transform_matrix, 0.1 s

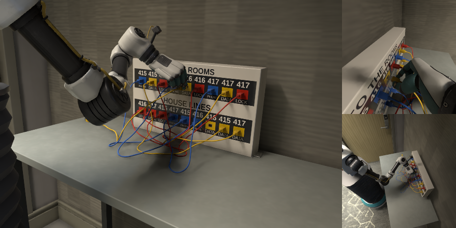R 436 -562 1061, 47 -35 -81, -59 -81 1, 3, tips 18 34 125, 16 58 125, 6 45 62, -10 43 56, -22 42 51. Base. Camera -527 -506 1219, 97 -3 -26, -2 -100 3
matrix: 0.657 -0.590 0.469 0.436 -0.476 -0.808 -0.348 -0.562 0.585 0.006 -0.811 1.061; gripper: 0.003; thumb: 0.018 0.034 0.125; index: 0.016 0.058 0.125; middle: 0.006 0.045 0.062; ring: -0.010 0.043 0.056; little: -0.022 0.042 0.051
base: 0.000 0.000 0.000

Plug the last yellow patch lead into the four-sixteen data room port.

matrix: 0.657 -0.590 0.469 0.435 -0.476 -0.807 -0.348 -0.562 0.585 0.005 -0.811 1.062; gripper: 0.000; thumb: 0.018 0.043 0.122; index: 0.017 0.049 0.122; middle: 0.006 0.045 0.063; little: -0.021 0.041 0.052
